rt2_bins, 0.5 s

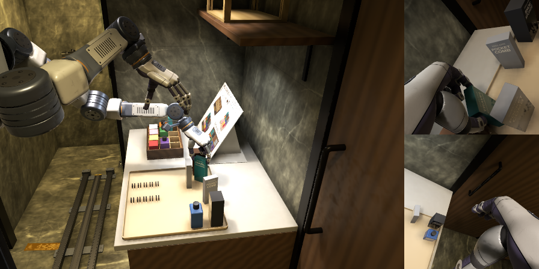R 587 91 447, 0 0 -100, 100 0 0, 96, tips 15 -12 123, 21 106 124, 4 106 125, -13 107 122, -28 104 102. L 669 346 112, 10 -4 -99, -91 40 -11, 34, tips 15 -13 124, 15 -80 126, 6 -44 74, -10 -41 66, -21 -39 60. Base. Camera 743 -685 772, -6 88 -47, 100 8 1

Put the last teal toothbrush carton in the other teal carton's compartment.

0 128 128 128 128 128 128 0 128 128 128 128 128 128 128 128 128 128 128 128 128 128 128 128 128 138 128 128 128 212 128 118 127 128 138 127 128 128 124 128 128 125 129 127 125 128 128 128
